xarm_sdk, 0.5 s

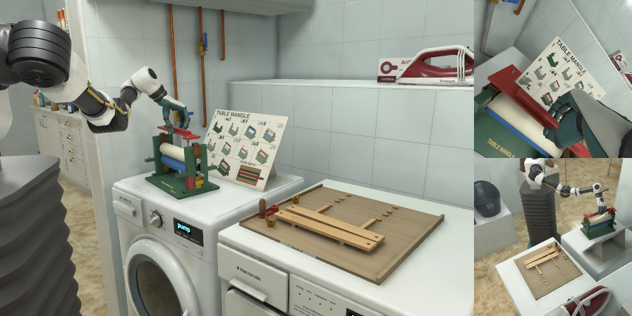R 634 -398 1074, -13 -8 -99, 54 -84 0, 22, tips 15 27 124, 22 64 125, 3 64 125, -13 60 121, -27 61 110. Base. Camera -707 -462 1306, 96 -12 -26, -13 -99 -2
arm.set_servo_cartesian([633.6, -398.3, 1074.1, 179.8, 8.8, 32.6])
arm.set_gripper_position(191)
arm.move_thumb(15.4, 27.2, 124.4)
arm.move_index(21.8, 64.1, 125.1)
arm.move_middle(3.4, 63.5, 124.9)
arm.move_ring(-13.2, 60.2, 121.3)
arm.move_little(-27.1, 61.1, 109.6)
base.move(0.0, 0.0, 0.0)

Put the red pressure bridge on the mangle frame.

arm.set_servo_cartesian([633.6, -398.3, 1064.7, 179.8, 8.8, 32.6])
arm.set_gripper_position(56)
arm.move_thumb(18.6, 66.2, 107.2)
arm.move_index(20.3, 44.1, 117.2)
arm.move_middle(4.6, 46.5, 115.9)
arm.move_ring(-12.5, 59.2, 121.4)
arm.move_little(-27.3, 61.8, 109.6)
base.move(0.0, 0.1, 0.0)
